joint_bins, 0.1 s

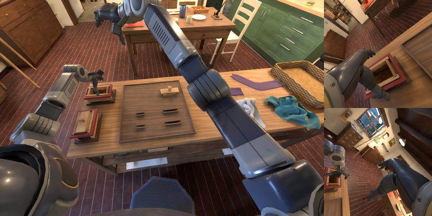R joints -25 91 -36 32 60 -51 -34, 633 282 453, 40 38 -84, 23 84 49, 96, tips 15 -12 123, 21 106 124, 4 106 125, -13 107 122, -28 104 102. L joints 51 66 -66 46 55 -52 4, 651 482 109, 0 -1 -100, -97 -24 0, 96, tips 15 26 115, 21 -119 116, 4 -121 117, -12 -121 113, -28 -116 94. Torso joints 579. Base. Camera 108 11 671, 59 6 -80, 11 -99 0

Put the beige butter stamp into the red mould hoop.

128 128 128 128 128 128 128 255 128 128 128 128 128 128 128 128 128 128 128 128 128 128 128 124 126 129 135 124 124 139 255 128 128 128 128 127 127 128 128 128 128 128 128 128 128 128 128 128 128 128
